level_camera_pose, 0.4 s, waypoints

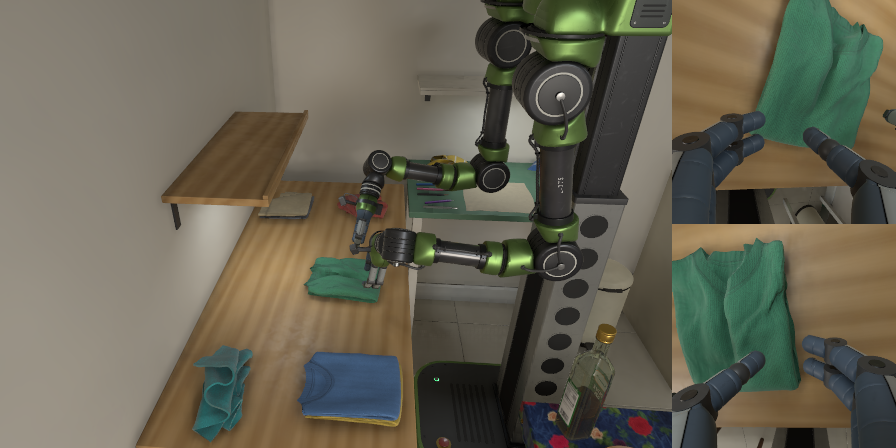R 58 798 1252, -21 97 -11, 15 14 98, 34, tips 0 -26 145, 12 25 147, -12 25 147. L 82 801 1087, -24 92 31, -5 -33 94, 34, tips 0 26 145, 12 -25 147, -12 -25 146. Base. Camera 891, 0 51 86, 100 1 0
R515700563479597489515514598034t500500500i500500500m500500500 L521700522476592531495467594034t500500500i500500500m500500500 B500500500

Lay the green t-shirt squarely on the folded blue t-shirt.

R525698571474596485516519597034i500501500 L520699514478596520503481598034
